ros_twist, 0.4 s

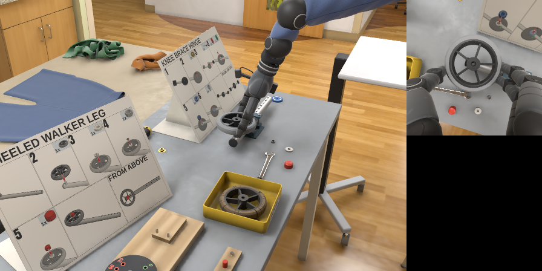R 780 -267 927, 27 17 -95, 48 -88 -2, 111, tips 0 -71 177, 15 66 178, -15 60 178. Base. Camera 116 740 1585, 55 -66 -51, -77 -64 1

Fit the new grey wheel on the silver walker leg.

twist: {linear: {x: -0.001, y: 0.000, z: -0.024}, angular: {x: 0.00, y: 0.00, z: 0.00}}
gripper: {position: 0.097}
thumb: {thumb_x: 0.000, thumb_y: 0.000, thumb_z: 0.000}
index: {index_x: 0.000, index_y: 0.000, index_z: 0.000}
middle: {middle_x: 0.000, middle_y: 0.000, middle_z: 0.000}
cmd_vel: {linear: {x: 0.000, y: 0.000}, angular: {z: 0.000}}
